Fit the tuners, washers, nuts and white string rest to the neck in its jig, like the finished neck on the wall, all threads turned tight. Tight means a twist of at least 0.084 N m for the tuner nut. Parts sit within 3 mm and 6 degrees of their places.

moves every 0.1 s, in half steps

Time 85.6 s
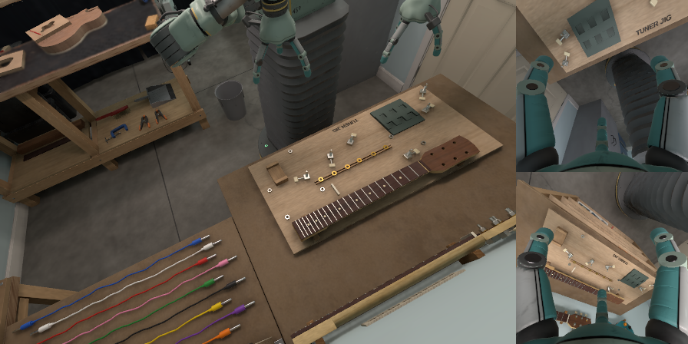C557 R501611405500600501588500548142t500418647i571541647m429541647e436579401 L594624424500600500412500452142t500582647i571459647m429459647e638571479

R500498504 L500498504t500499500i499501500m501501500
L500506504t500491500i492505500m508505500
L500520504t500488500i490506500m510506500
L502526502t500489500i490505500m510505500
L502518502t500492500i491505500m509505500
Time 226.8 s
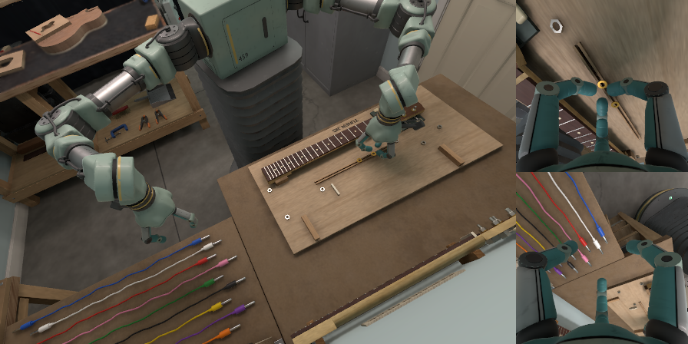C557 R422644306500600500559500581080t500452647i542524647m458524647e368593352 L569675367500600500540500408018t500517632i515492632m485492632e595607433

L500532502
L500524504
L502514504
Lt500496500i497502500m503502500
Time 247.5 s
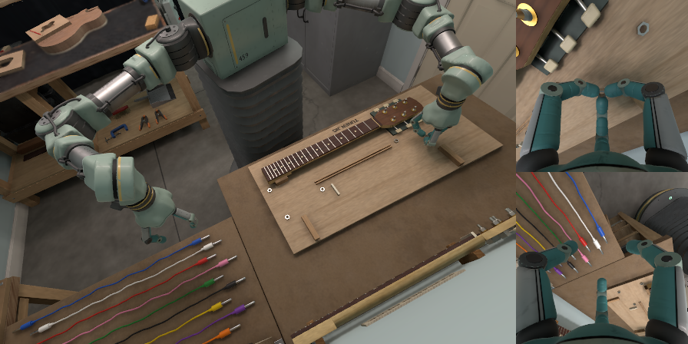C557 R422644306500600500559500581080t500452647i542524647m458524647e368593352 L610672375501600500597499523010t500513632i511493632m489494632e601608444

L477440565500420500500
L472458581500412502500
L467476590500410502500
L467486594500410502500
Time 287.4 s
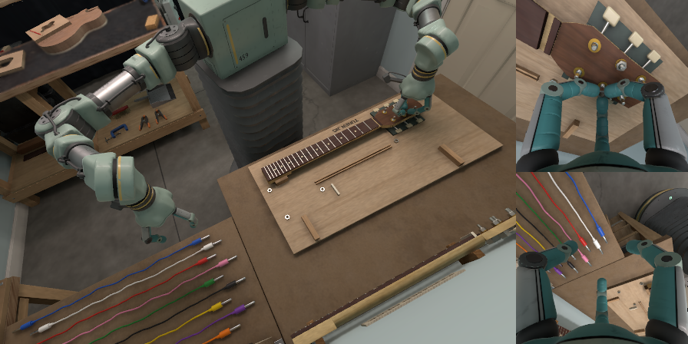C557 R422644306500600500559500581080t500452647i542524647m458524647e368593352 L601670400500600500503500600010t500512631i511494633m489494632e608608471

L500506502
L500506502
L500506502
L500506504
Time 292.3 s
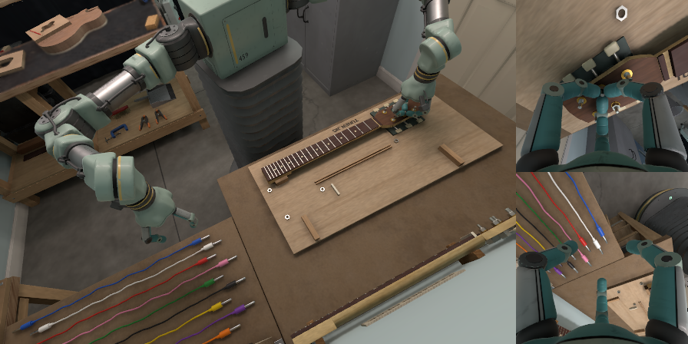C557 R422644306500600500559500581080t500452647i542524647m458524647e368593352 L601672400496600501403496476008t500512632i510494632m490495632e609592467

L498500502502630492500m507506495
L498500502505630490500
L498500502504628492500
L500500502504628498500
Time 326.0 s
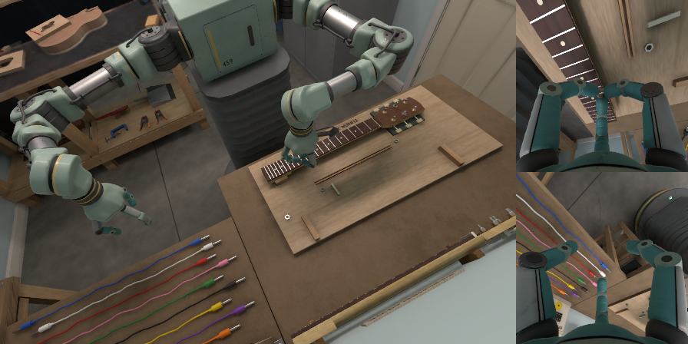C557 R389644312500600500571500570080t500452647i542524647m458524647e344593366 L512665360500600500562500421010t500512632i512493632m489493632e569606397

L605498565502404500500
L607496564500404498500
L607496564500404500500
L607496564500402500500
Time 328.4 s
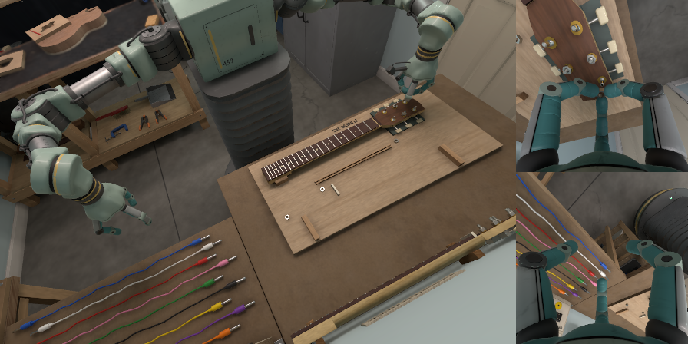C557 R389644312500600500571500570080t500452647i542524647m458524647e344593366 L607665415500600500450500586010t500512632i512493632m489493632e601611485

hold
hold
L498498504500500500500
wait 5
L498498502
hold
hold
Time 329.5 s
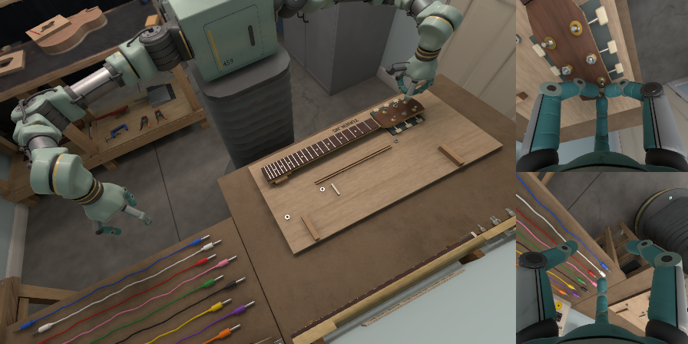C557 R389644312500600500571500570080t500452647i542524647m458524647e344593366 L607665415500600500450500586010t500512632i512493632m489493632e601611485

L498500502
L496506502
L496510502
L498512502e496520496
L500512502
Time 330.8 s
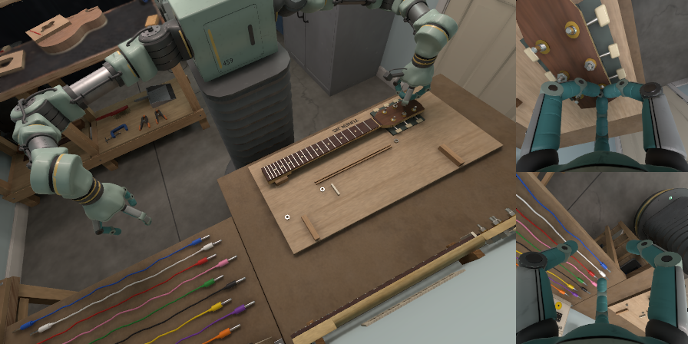C557 R389644312500600500571500570080t500452647i542524647m458524647e344593366 L606670415500600500450500586009t500511632i512495632m489494632e600614485

L500506502e498514496
L500498502e500504494
Lm503501498e500504496
Li498501499
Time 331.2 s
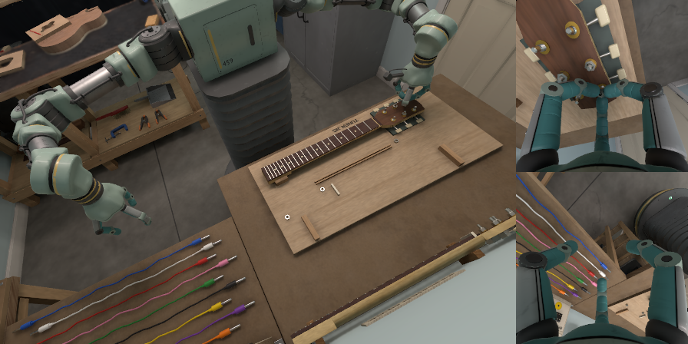C557 R389644312500600500571500570080t500452647i542524647m458524647e344593366 L606670415500600500450500586009t500511632i511494632m489494633e600615485

hold
hold
hold
L498496502
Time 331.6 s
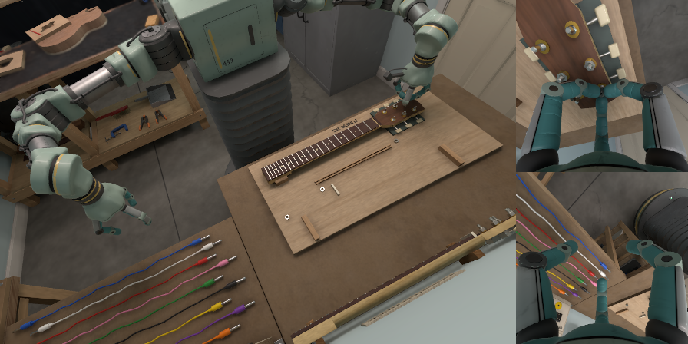C557 R389644312500600500571500570080t500452647i542524647m458524647e344593366 L606670415500600500450500586008t500511632i510494631m490494632e600615485

L500494500t500498499i500501500
L500494502
Li499500500
L500496504m501502500
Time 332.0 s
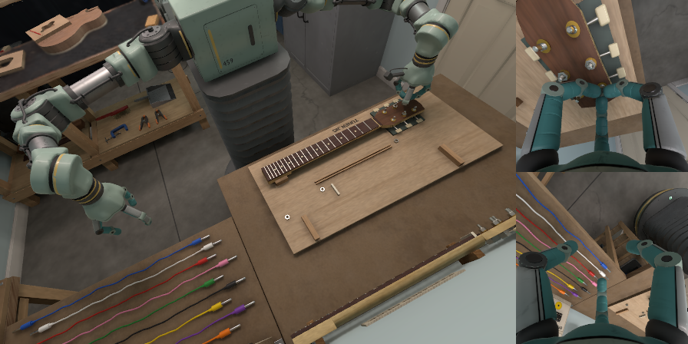C557 R389644312500600500571500570080t500452647i542524647m458524647e344593366 L606670415500600500450500586007t500511632i510495631m490494631e600615485

L500498506
L498498506
L496498504t500498499i499501499
hold
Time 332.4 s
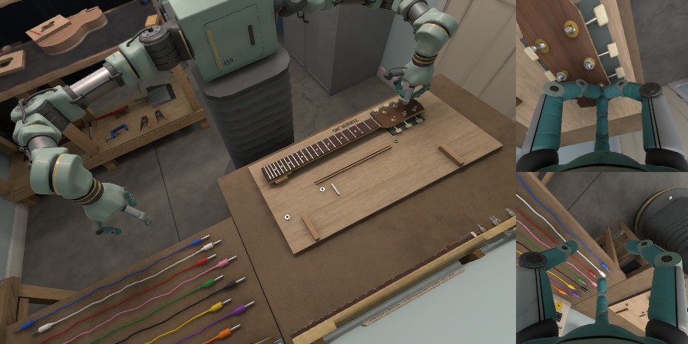C557 R389644312500600500571500570080t500452647i542524647m458524647e344593366 L606670415501600500450500586005t500510631i509495631m490495632e600614485

L496498500500500502500t500499500m502501499
L496498498i499500500
hold
L500500498
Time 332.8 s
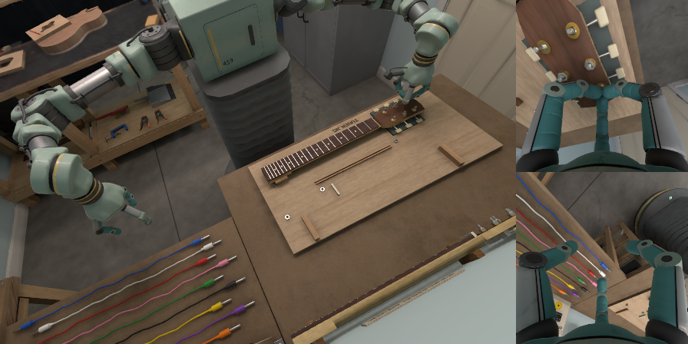C557 R389644312500600500571500570080t500452647i542524647m458524647e344593366 L606669415500600500450500586005t500510632i508495631m490495632e600614485

L502500498
L504500500
L502500502
L502500506
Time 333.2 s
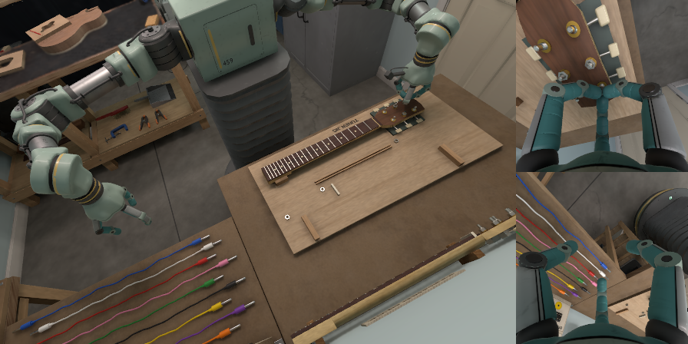C557 R389644312500600500571500570080t500452647i542524647m458524647e344593366 L606669415500600500450500586004t500510632i508495631m490495632e600615485

L500500506
L498500506
L494498504
L492498502
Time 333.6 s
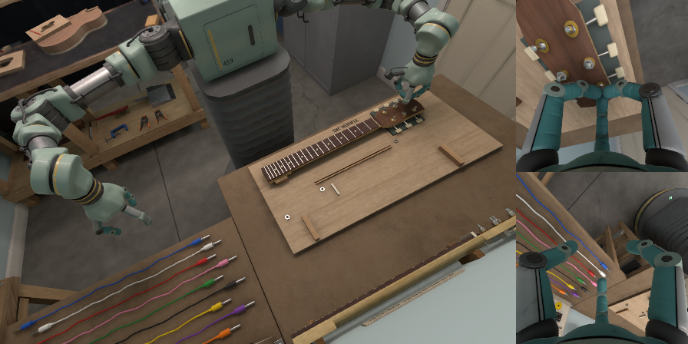C557 R389644312500600500571500570080t500452647i542524647m458524647e344593366 L606669415500600500450500586004t500510632i508495631m491495632e600614485

L492498500m502501499
L494500496
L498500496
L498500496
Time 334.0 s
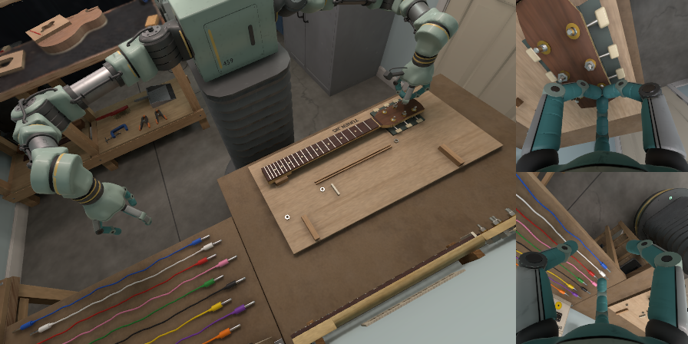C557 R389644312500600500571500570080t500452647i542524647m458524647e344593366 L606669415500600500450500586005t500510632i508495631m490495632e600615485

hold
hold
Lt500498499
hold
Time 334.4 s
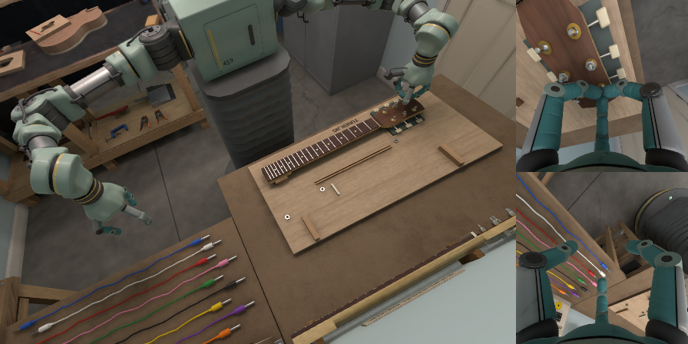C557 R389644312500600500571500570080t500452647i542524647m458524647e344593366 L606669414500600500450500586005t500511632i508495631m490495632e600615484

hold
L500500502
L502500504
L502502504
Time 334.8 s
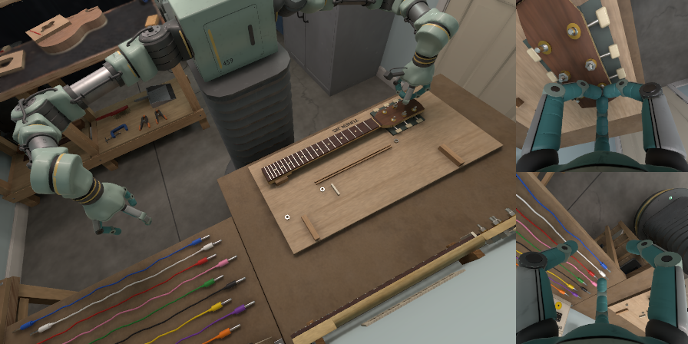C557 R389644312500600500571500570080t500452647i542524647m458524647e344593366 L606669414500600500450500586005t500511632i508495631m490495632e600615485

L500506504
L500508502
L498510502
L498510500
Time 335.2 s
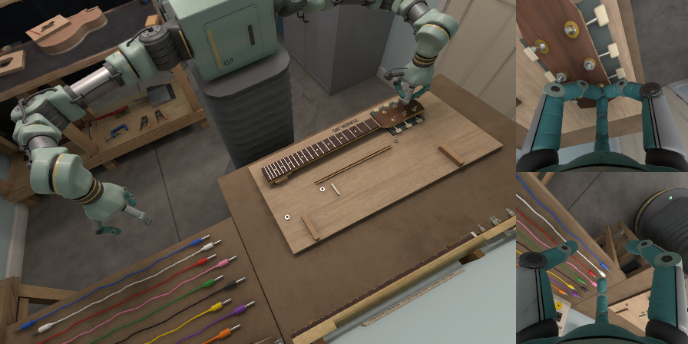C557 R389644312500600500571500570080t500452647i542524647m458524647e344593366 L606670415500600500450500586005t500511632i508495630m490494632e600615485

L500498502
hold
L500496502
hold
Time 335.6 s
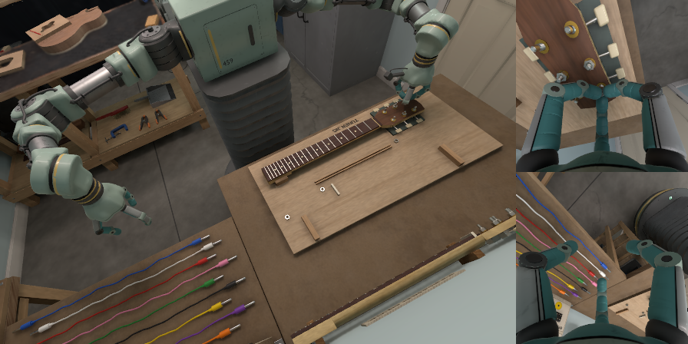C557 R389644312500600500571500570080t500452647i542524647m458524647e344593366 L606670415500600500450500586005t500511632i508495630m490494632e600615485

hold
hold
hold
L498494500
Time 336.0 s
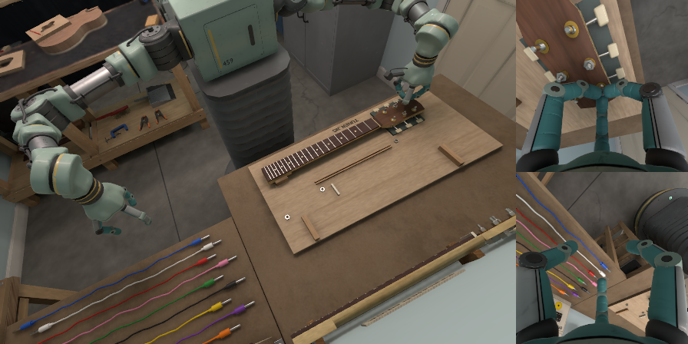C557 R389644312500600500571500570080t500452647i542524647m458524647e344593366 L606670415500600500450500586005t500511632i508495631m490494632e600615485

L498486500
L498474500
L498468502
L500470504
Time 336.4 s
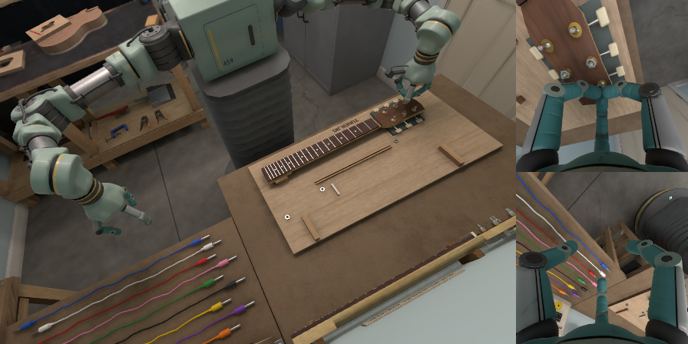C557 R389644312500600500571500570080t500452647i542524647m458524647e344593366 L606667414500600500450500586003t500509631i508495631m492496631e601613485

L500480502t500499500i500501500
Lt500497501i498502502m503502501
Lt500497501
Lt500496501i497502501m503502501
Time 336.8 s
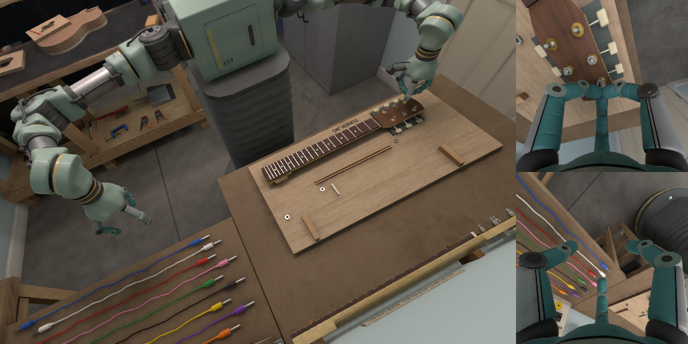C557 R389644312500600500571500570080t500452647i542524647m458524647e344593366 L606665414500600500450500586000t500508633i507496633m493496633e601613484

Lt500499500i499500500m501500500
L500490502t500497498i496502497m504502497
L498480502t500496497
L498470504t500498498i498502498m503502498
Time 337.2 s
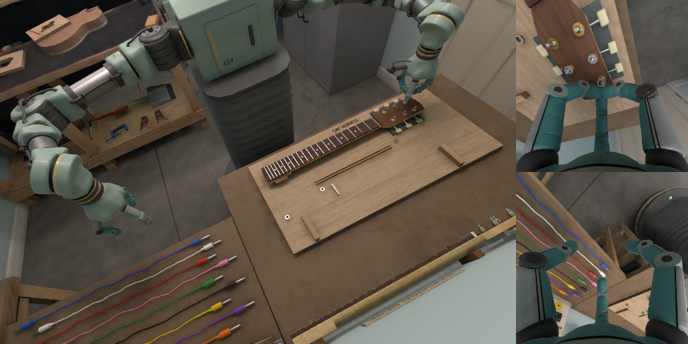C557 R389644312500600500571500570080t500452647i542524647m458524647e344593366 L606663414500600500450500586000t500507633i507496633m493496633e601612484

L498462504t500504499i503499499m497499499
L500466504t500509500i507496500m493497500
L500474502t500509500i507496500m492496500
L500486502t500506500
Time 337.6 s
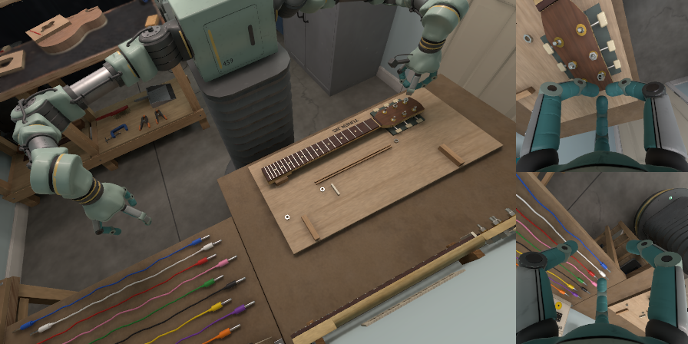C557 R389644312500600500571500570080t500452647i542524647m458524647e344593366 L606658415500600500450500586014t500516633i513493632m487493633e601610484

Lm497498500
hold
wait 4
L498488502
L498480502500502500500
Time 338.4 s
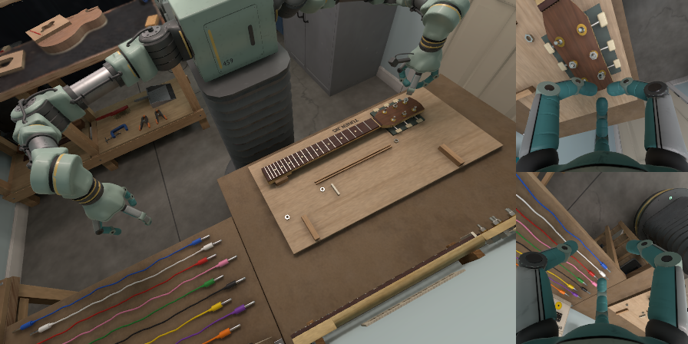C557 R389644312500600500571500570080t500452647i542524647m458524647e344593366 L606657414500600500450500586017t500517633i514492633m486492633e601610484

L500476502500516498500
L500480504500534498500
L500482504500558500500
L498480504500574500500
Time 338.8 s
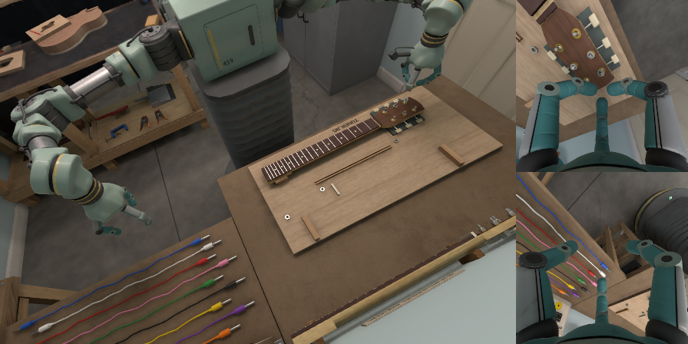C557 R389644312500600500571500570080t500452647i542524647m458524647e344593366 L606654415500600500470500595017t500517633i514492633m486492633e602608484

L498478502500584500500
L498478502500586500500
L498478502500588500500
L500478502500588500500
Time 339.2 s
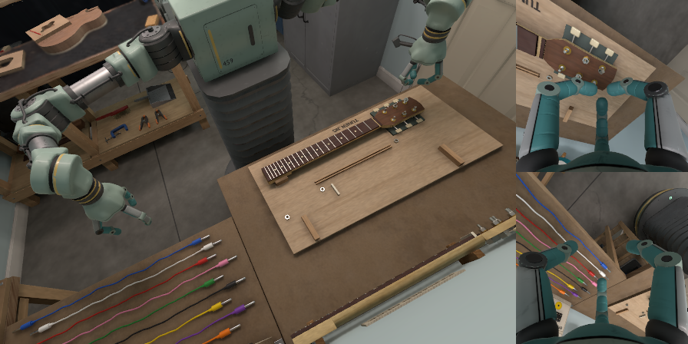C557 R389644312500600500571500570080t500452647i542524647m458524647e344593366 L606650414500600500520500598017t500517633i514492633m486492633e602605484

L500476502500588500500
L500478502500588500500
L500478502500588500500
L498478502500588500500
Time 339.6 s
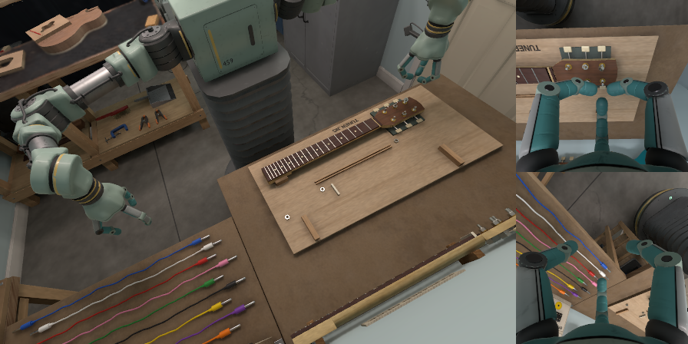C557 R389644312500600500571500570080t500452647i542524647m458524647e344593366 L606647414500600500566500575017t500517633i514492633m486492633e602603483

L498478502500588500500
L498478502500588500500
L500478502500584500500
L500480502500576500500
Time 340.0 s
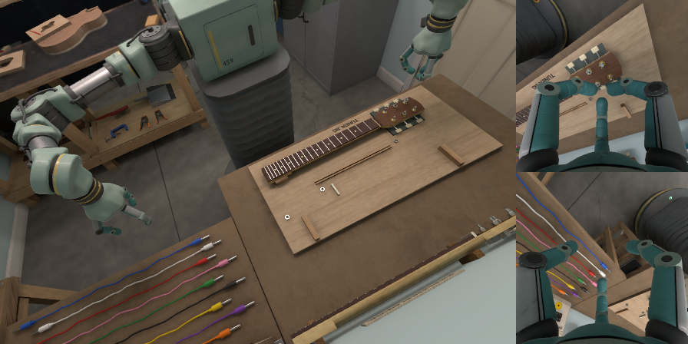C557 R389644312500600500571500570080t500452647i542524647m458524647e344593366 L606643414500600500594500533017t500517633i514492633m486492633e603601483

L500488502500558500500
L498494502500540500500
L498498504500522500500
hold
